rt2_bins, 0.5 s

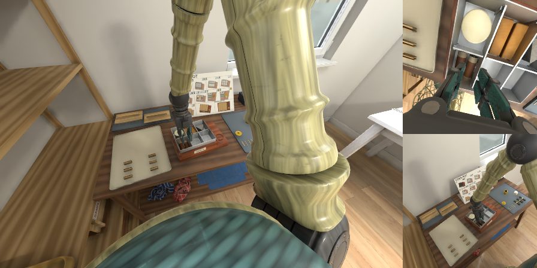R 580 -240 118, -13 2 -99, -15 -99 0, 30. Head -33 46. Camera 118 -44 652, 59 -38 -72, -54 -84 0

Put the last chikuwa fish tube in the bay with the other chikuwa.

0 134 127 128 124 107 128 186 128 128
